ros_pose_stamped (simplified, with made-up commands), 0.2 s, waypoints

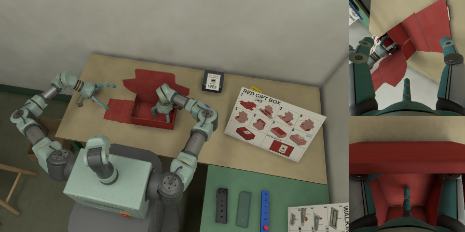R 532 -66 779, -1 5 -100, -89 45 4, 84, tips 0 -50 147, 44 25 147, -43 25 146. L 506 247 887, 4 -79 -61, -3 61 -79, 142, tips 0 82 147, 71 -41 146, -71 -41 147. Base. Camera -200 -277 2163, 47 10 -88, 21 -98 0
right_pose: {position: {x: 0.5316, y: -0.0665, z: 0.7787}, orientation: {x: -0.522, y: 0.853, z: 0.025, w: 0.007}}
right_gripper: {position: 0.0841}
right_thumb: {thumb_x: 0.0000, thumb_y: -0.0501, thumb_z: 0.1466}
right_index: {index_x: 0.0435, index_y: 0.0249, index_z: 0.1468}
right_middle: {middle_x: -0.0431, middle_y: 0.0250, middle_z: 0.1465}
left_pose: {position: {x: 0.5064, y: 0.2465, z: 0.8871}, orientation: {x: -0.025, y: 0.898, z: -0.439, w: 0.012}}
left_gripper: {position: 0.1421}
left_thumb: {thumb_x: 0.0000, thumb_y: 0.0825, thumb_z: 0.1467}
left_index: {index_x: 0.0705, index_y: -0.0407, index_z: 0.1465}
left_middle: {middle_x: -0.0707, middle_y: -0.0410, middle_z: 0.1468}
base: {forward: 0.0000, left: 0.0000, turn_left: 0.000}

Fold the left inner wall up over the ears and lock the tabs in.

right_pose: {position: {x: 0.5317, y: -0.0673, z: 0.7652}, orientation: {x: -0.521, y: 0.853, z: 0.031, w: 0.018}}
right_gripper: {position: 0.0826}
right_thumb: {thumb_x: 0.0000, thumb_y: -0.0528, thumb_z: 0.1466}
right_index: {index_x: 0.0372, index_y: 0.0238, index_z: 0.1485}
right_middle: {middle_x: -0.0434, middle_y: 0.0252, middle_z: 0.1465}
left_pose: {position: {x: 0.5071, y: 0.2460, z: 0.8805}, orientation: {x: -0.025, y: 0.898, z: -0.439, w: 0.011}}
left_thumb: {thumb_x: 0.0000, thumb_y: 0.0822, thumb_z: 0.1461}
left_index: {index_x: 0.0705, index_y: -0.0408, index_z: 0.1464}
left_middle: {middle_x: -0.0707, middle_y: -0.0409, middle_z: 0.1469}
